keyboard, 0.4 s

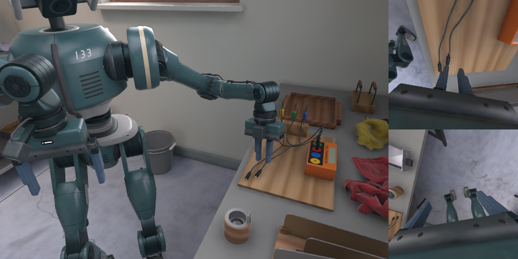R -256 338 382, 0 100 0, -97 0 -23, 110. L 198 518 669, 1 97 -23, 77 -15 -62, 22. Base. Camera 598, -2 52 86, 100 4 0

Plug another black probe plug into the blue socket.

L> a4 f13 i5 q3 j5
